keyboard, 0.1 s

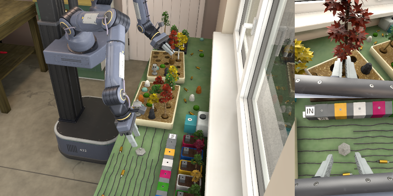R -44 839 840, 34 94 -5, -15 0 -99, 51. L 143 774 1470, 70 50 -52, -61 3 -79, 6. Base. Camera 917, 0 60 80, 100 -1 0

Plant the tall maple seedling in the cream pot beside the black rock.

L> d3 f2 s2 e1 x2
